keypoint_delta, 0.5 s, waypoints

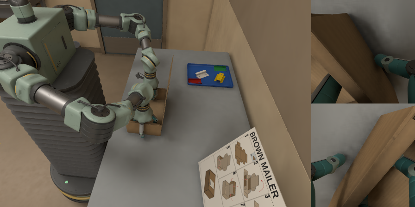R -56 783 589, 0 100 -3, 14 3 99, 64, tips 0 -40 147, 34 19 147, -36 21 147. L -28 781 804, -1 100 -8, 16 8 98, 15, tips 0 29 144, 6 6 147, -6 7 147. Base. Camera 802, 0 72 70, 100 0 0

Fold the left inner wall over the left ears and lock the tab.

R499508499498497491500501500t500500500i504502501m499496500 L501500499506504547492498456t500523502i527478500m473478500 B500500500
